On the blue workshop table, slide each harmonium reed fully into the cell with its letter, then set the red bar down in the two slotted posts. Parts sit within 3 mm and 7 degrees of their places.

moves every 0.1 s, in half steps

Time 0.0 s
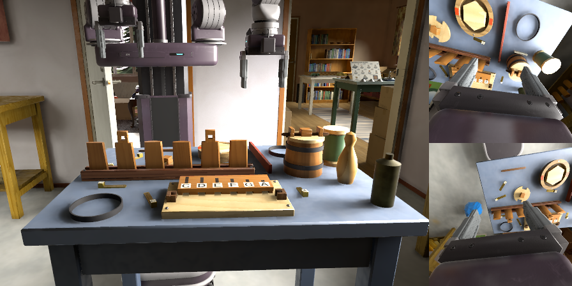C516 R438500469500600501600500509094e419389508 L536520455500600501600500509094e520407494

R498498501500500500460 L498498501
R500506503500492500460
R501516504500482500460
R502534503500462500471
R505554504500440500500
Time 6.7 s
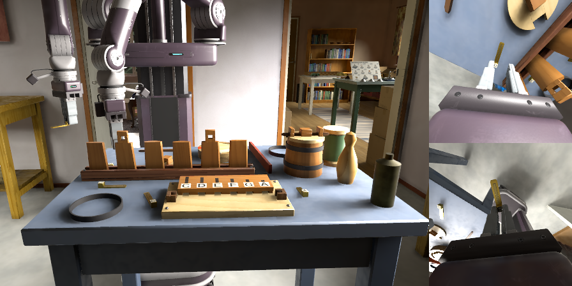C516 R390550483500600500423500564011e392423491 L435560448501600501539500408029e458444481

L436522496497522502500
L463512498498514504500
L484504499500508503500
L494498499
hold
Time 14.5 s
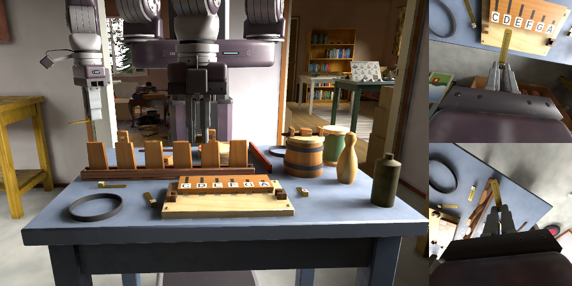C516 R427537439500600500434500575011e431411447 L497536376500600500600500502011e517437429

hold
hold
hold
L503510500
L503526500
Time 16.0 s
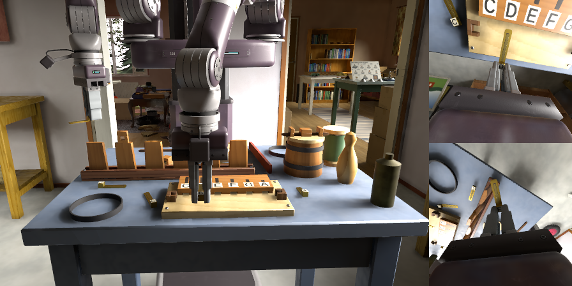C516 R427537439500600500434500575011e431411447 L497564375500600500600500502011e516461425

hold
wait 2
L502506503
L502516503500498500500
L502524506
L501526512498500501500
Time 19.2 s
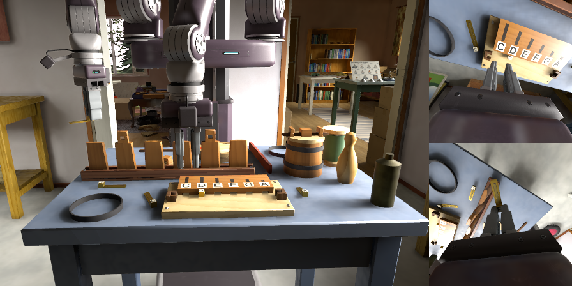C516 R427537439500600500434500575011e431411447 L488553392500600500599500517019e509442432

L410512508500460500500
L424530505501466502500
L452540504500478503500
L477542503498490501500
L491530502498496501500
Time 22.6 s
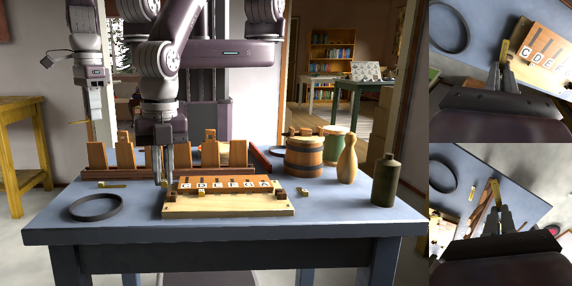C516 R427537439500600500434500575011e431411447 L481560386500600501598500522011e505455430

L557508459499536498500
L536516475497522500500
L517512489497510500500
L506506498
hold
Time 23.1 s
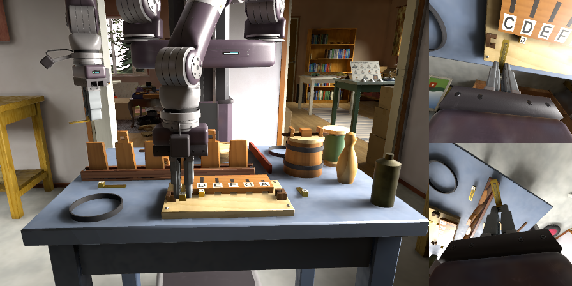C516 R427537439500600500434500575011e431411447 L489563379500600500600500503011e511460427

L501500502500500500500
hold
hold
hold
L502506503
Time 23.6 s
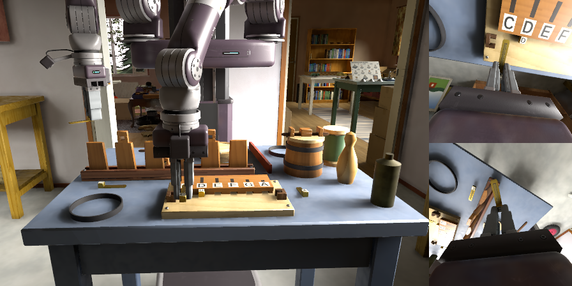C516 R427537439500600500434500575011e431411447 L489564379500600500600500503011e511461427

L502514503
L502522503
L500528507
L501520514498502501500
L501508522
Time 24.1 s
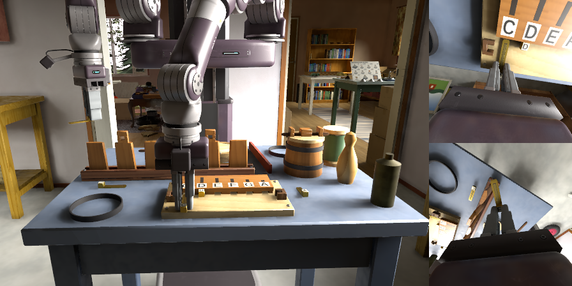C516 R427537439500600500434500575011e431411447 L489570381500600500600500502011e510465427

L500502530500500500500
L499500536
L503500543
L502502549
L503502543
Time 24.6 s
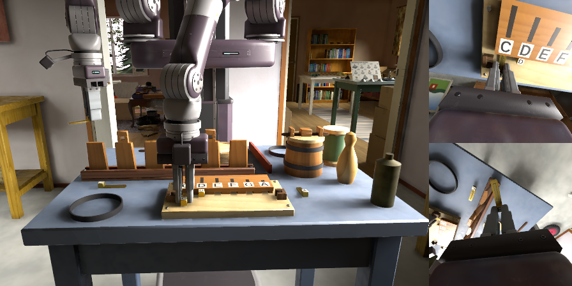C516 R427537438500600500434500575011e431411447 L489570388500600498600500502011e509459429

L504502532
L503502520
hold
L504502515
hold
hold
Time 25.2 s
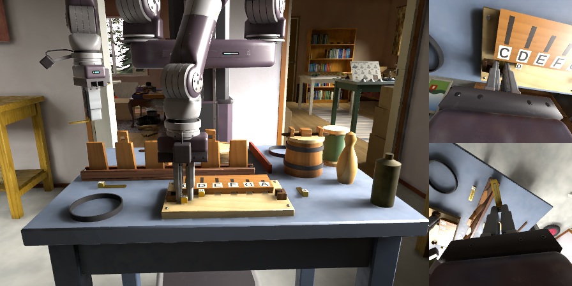C516 R427537439500600500434500575011e431411447 L489570390500600499600500502011e508457430

L505502506504500499510
L504502502504500499505
L502500499
L500500497
L501500492
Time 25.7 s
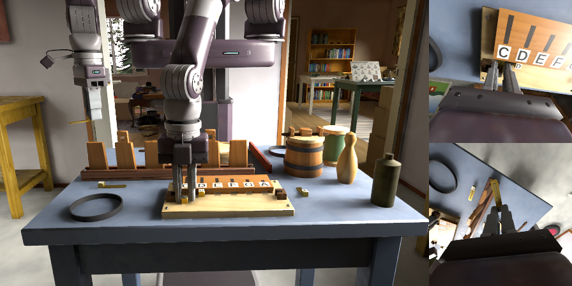C516 R426537439500600500434500575011e431411447 L489570389500600501600500502016e509459430

L502498483
L503496470
L504496462
L503498468
L501498479
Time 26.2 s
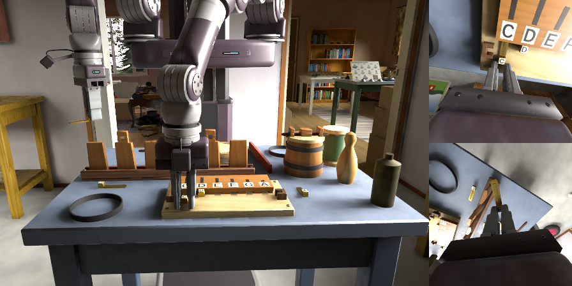C516 R427537439500600500434500575011e431411447 L489570381500600501600500502016e510465428

L503498490
hold
hold
L500498503498500501484
hold
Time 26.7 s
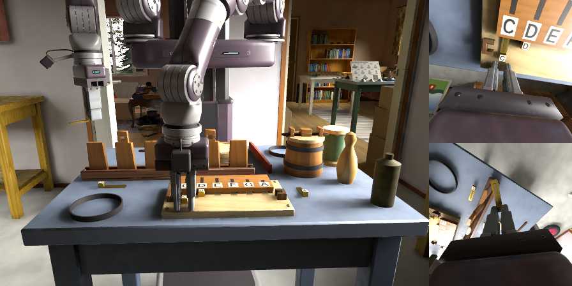C516 R427537439500600500434500575011e431411447 L489570380500600500600500502001e511466427

hold
hold
L502498503
L502498509
L501498514
L500496523
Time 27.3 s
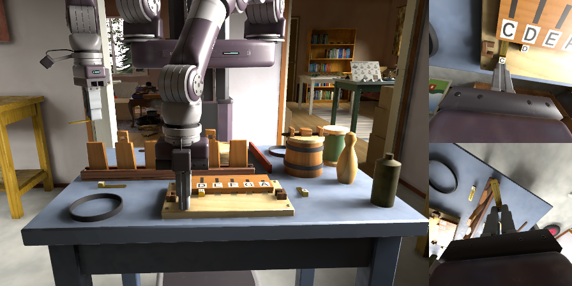C516 R427537439500600500434500575011e431411447 L489570382500600500600500502000e510465428

L501498532
L502500542
L501500544
L502500542
L501500534
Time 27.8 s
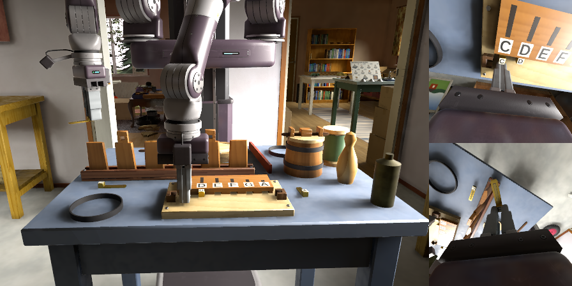C516 R427537439500600500434500575011e431410447 L489570388499600498600501502000e509458429

hold
hold
hold
hold
L503500508
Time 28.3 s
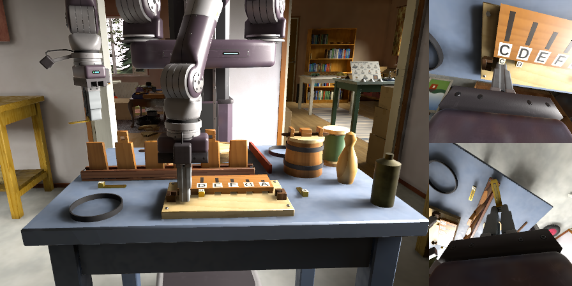C516 R427537439500600500434500575011e431410448 L489570389500600498600500502000e509458430

L503498498
L503488498
L503474498
L505454504502496499500
L508436514502492499500
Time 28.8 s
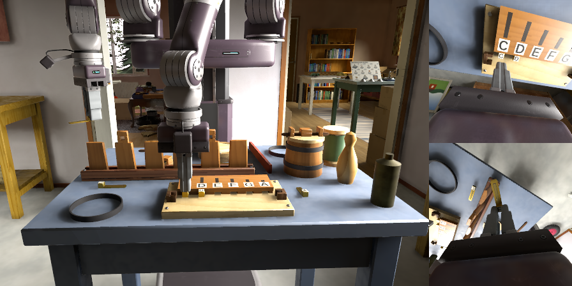C516 R427537439500600500434500575011e431411447 L490562389500600500600500504000e509454430

L515422533500482500500
L523414550500470500523
L531412567501458502500
L538414579501450502500
L542426588502446499500
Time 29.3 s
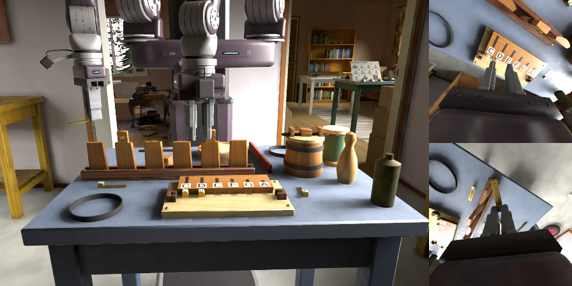C516 R427537439500600500434500575011e431411447 L497540405499600499592501539023e514426439

L546440596503442498500
L549460601503438500500
L551480607503434500500
L552502608503432500500
L550522602503436500500
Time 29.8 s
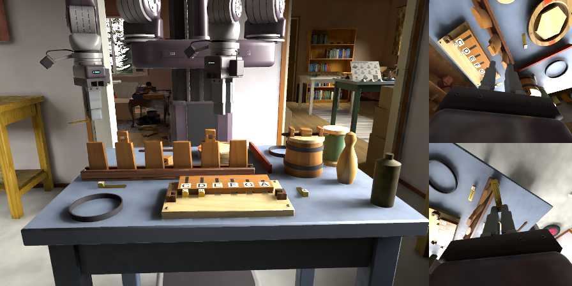C516 R427537439500600500434500575011e431411447 L511534433499600499553501585023e520410452

L544548590502444499500
L537574575502452499500
L528590559500464500500
L522594546500474500500
L516580531500482500500
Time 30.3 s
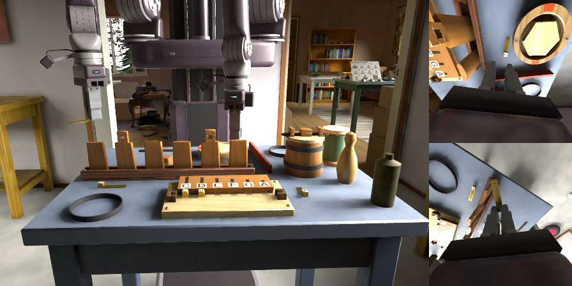C516 R427537439500600500434500575011e431411447 L519556449500600500519500598023e517426446

L511560522500486500500
L507536515498492501500
L504516509
hold
L501500502500500500500
hold
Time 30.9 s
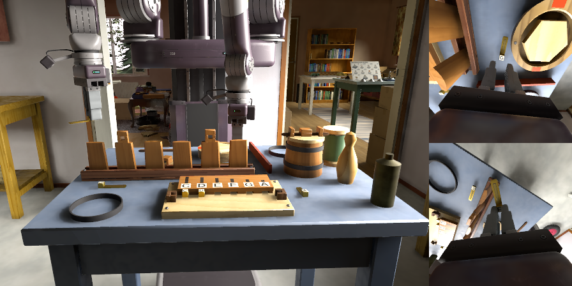C516 R427537439500600500434500575011e431411447 L520563452500600500514500599023e516436443

hold
hold
L501510502
L501524504
L501538504
L502546503
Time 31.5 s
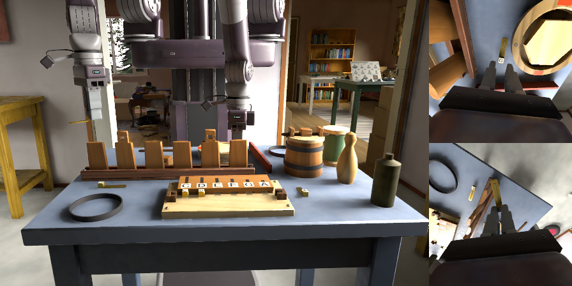C516 R427537439500600500434500575011e431411447 L520568452500600500514500599023e515442442

L501536502
L500518500
L501506502
hold
hold
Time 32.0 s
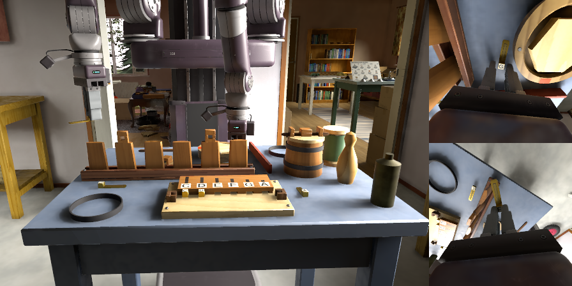C516 R427537439500600500434500575011e431411447 L520574452500600500514500599023e515448441

L501500502500502500477
hold
hold
hold
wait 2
L501488502
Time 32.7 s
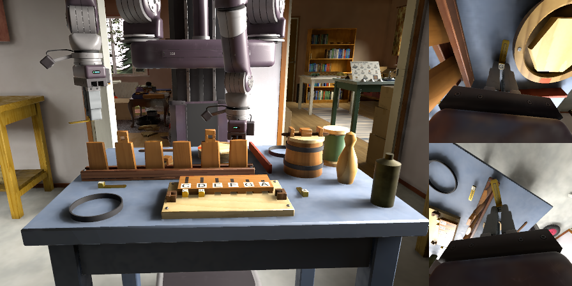C516 R427537439500600500434500575011e431411447 L520574452500600500515500599011e515448441

L501474502
L501456502
L500438500
L502420493500504500500
L502410483500510500500
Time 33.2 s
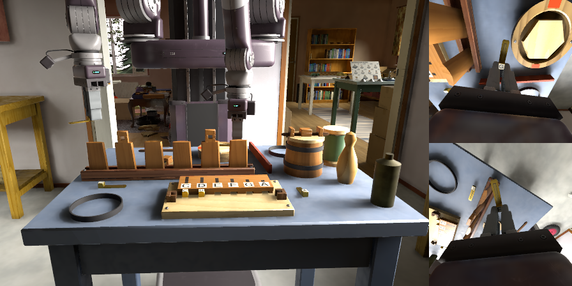C516 R427537439500600500434500575011e431411447 L520557451500600500517500599011e517433444

L504408469500520500500
L504410456502526499500
L504432456502526499500
L502458460502522499500
L502470463500520500500
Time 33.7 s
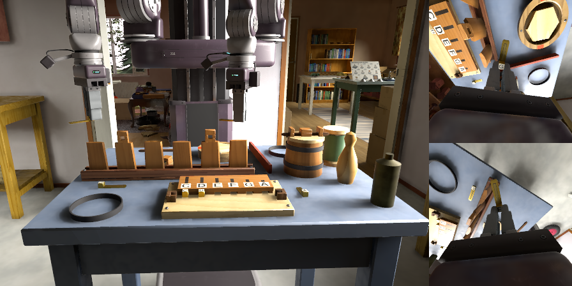C516 R427537439500600500434500575011e431411447 L521539440500600500538500593011e524413450

L504470462500520500500
L504472462500522500500
L504480462500522500500
L504488462500522500500
L504490462500524500500
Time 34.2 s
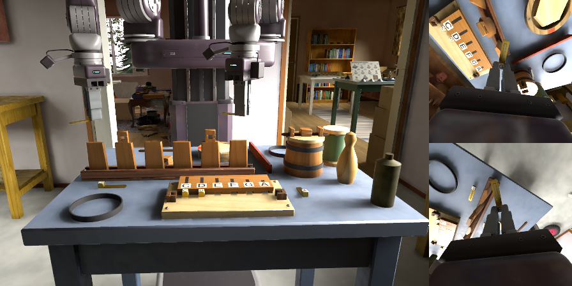C516 R427537439500600500434500575011e431411447 L521534428500600501557499582011e528410450

L504488459497524500500
L505492454497528500500
L505506431500540500500
L506524410500552500500
L508542401499554498500
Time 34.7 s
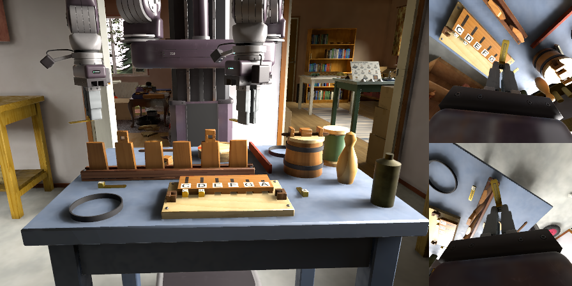C516 R427537439500600500434500575011e431411447 L522537409500600501583499555011e529416442

L506556402497554500500
L506562405497554500500
L506564410497552500500
L505566421496546501500
L504564436496536501500
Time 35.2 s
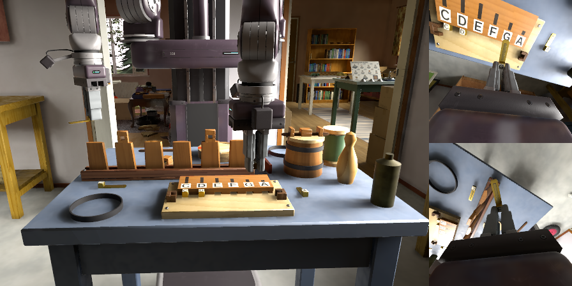C516 R427537439500600500434500575011e431411447 L523555384500600501599500511011e530439427

L502556460497524500500
L501544482498512501500
L501528494498504501500
L500512500
hold
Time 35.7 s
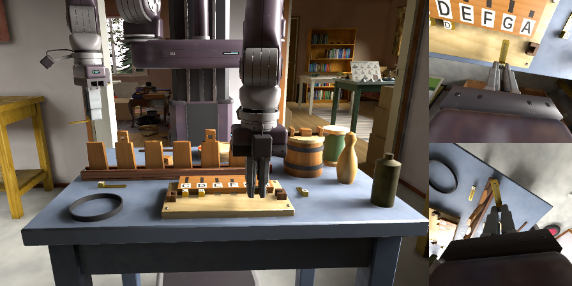C516 R427537439500600500434500575011e431411447 L523564380500600500600500502011e530452423

hold
L501498502
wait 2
L500508503
L500516503
L499522506497502500500
L498526511
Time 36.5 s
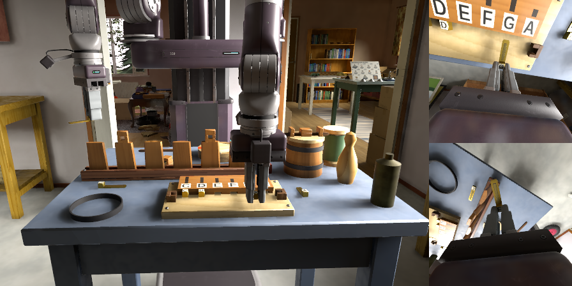C516 R427537439500600500434500575011e431411447 L523567380500600500600500502011e530455423

L500520520
L501508527
L499500536
L500500543503500500500
L500500550
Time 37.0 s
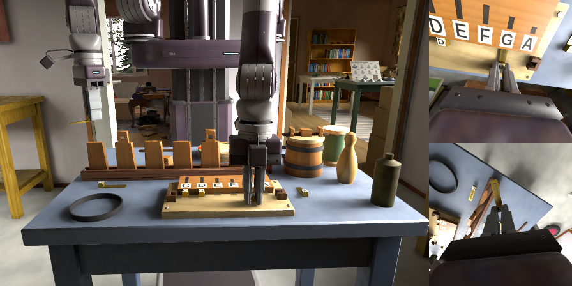C516 R427537438500600500434500575011e431411447 L523570386500600498600500501011e529453425

L500498550
L500498543
L501500532
L501498522
hold
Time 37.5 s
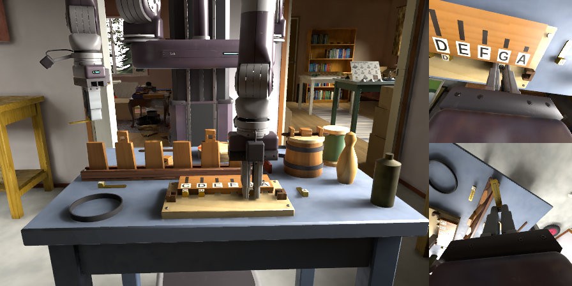C516 R427537438500600500434500575011e431411447 L522570392500600498600500502011e529450426

hold
hold
L503498510504500499511
L502498503
L502496496
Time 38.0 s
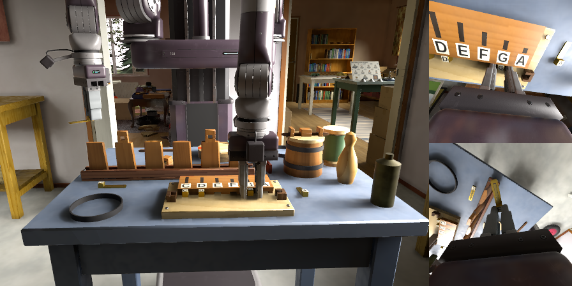C516 R427537439500600500434500575011e431410448 L523570393500600500600500502022e529451426

L502496496
L502488499
L501474502
L501452502
L506436505
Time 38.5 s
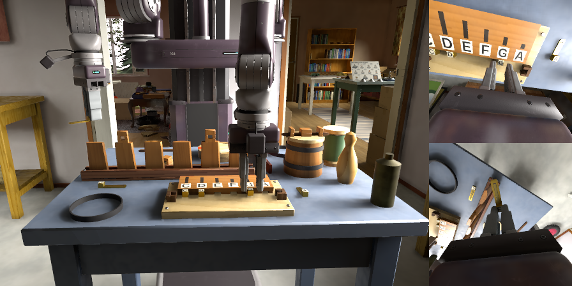C516 R427537439500600500434500575011e431411447 L523564392500600500600500502022e529446426

L526434508
L550444512500498500507
L580466519501496502500
L604490524503494500500
L604512524502494499500
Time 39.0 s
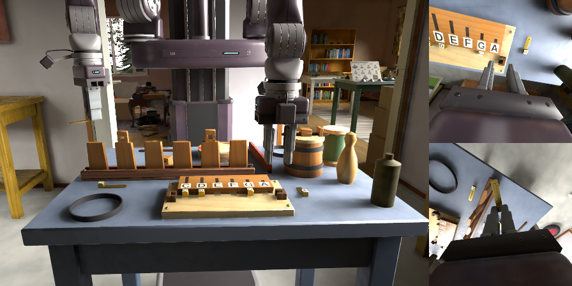C516 R427537439500600500434500575011e431411447 L539553396499600500600501504029e541434429

L593530522499494498500
L565542519
L538542511
L516530505
L505516504
